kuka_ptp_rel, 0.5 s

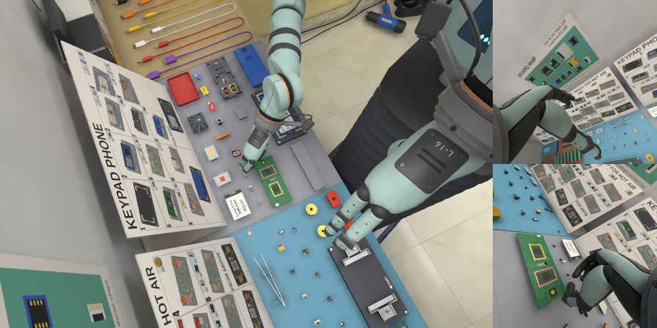R joints 7 47 -31 116 34 -67 60, 411 -246 29, 10 3 -100, 99 13 10, 5, tips 15 26 91, 15 49 92, 6 37 62. L joints 126 38 -87 90 120 -95 108, 471 -29 463, 0 0 -100, -100 0 0, 81, tips 13 10 103, 18 -89 104, 3 -90 105. Torso joints 354. Base. Camera 614 -52 799, -23 -25 -94, -71 70 -1

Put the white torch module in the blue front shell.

R: PTP_REL {A1 3.71, A2 -15.65, A3 2.36, A4 -7.31, A5 -9.40, A6 -16.27, A7 14.65}
R: GRIP(2.3)
R: SET_middle({middle_x -1.0, middle_y -0.1, middle_z 0.1})
L: PTP_REL {A1 0.08, A2 -0.08, A3 -0.01, A4 0.00, A5 0.05, A6 -0.04, A7 0.08}
